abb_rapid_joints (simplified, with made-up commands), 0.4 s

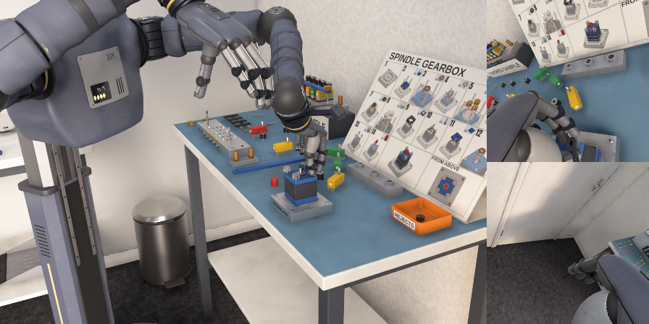R joints 99 43 -67 103 -109 97 -126, 559 -183 383, 0 0 -100, 100 0 0, 96, tips 15 -12 123, 21 106 124, 4 106 125, -13 107 122, -28 104 102. L joints 95 26 -111 92 78 -105 155, 533 198 108, 0 0 -100, -1 -100 0, 11, tips 15 -33 124, 24 -58 126, 6 -59 125, -10 -40 66, -21 -39 60. Torso joints 744. Base. Camera 939 -806 575, -47 80 -38, 87 49 -5
T_ROB_R: MoveAbsJ [99.4,43.1,-66.8,102.6,-108.7,97.5,-125.8], v10, fine, tool0;
T_ROB_R: g_MoveTo 96.0;
T_ROB_R: Set_thumb [14.9,-12.0,123.1];
T_ROB_R: Set_index [21.1,105.6,124.2];
T_ROB_R: Set_middle [3.9,106.3,125.3];
T_ROB_R: Set_ring [-12.5,106.7,121.6];
T_ROB_R: Set_little [-28.1,104.4,102.2];
T_ROB_L: MoveAbsJ [94.6,25.8,-110.7,92.1,78.2,-105.0,154.9], v10, fine, tool0;
T_ROB_L: g_MoveTo 11.1;
T_ROB_L: Set_thumb [14.8,-32.6,124.4];
T_ROB_L: Set_index [23.8,-58.4,125.7];
T_ROB_L: Set_middle [5.9,-59.1,125.0];
T_ROB_L: Set_ring [-9.8,-40.3,65.8];
T_ROB_L: Set_little [-21.0,-38.8,59.8];
Set_torso [744.3];
Set_base [0.0,0.0,0.0];

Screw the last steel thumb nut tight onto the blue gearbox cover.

T_ROB_R: MoveAbsJ [99.5,43.0,-66.8,102.6,-108.6,97.6,-125.8], v10, fine, tool0;
T_ROB_L: MoveAbsJ [98.5,31.1,-115.3,104.8,65.9,-95.0,137.2], v150, fine, tool0;
T_ROB_L: g_MoveTo 6.0;
T_ROB_L: Set_thumb [14.9,-35.4,123.3];
T_ROB_L: Set_index [23.4,-52.6,124.5];
T_ROB_L: Set_middle [5.9,-57.5,124.3];
T_ROB_L: Set_ring [-9.9,-40.4,65.7];
T_ROB_L: Set_little [-20.7,-38.7,59.9];
Set_base [0.0,-0.2,0.0];
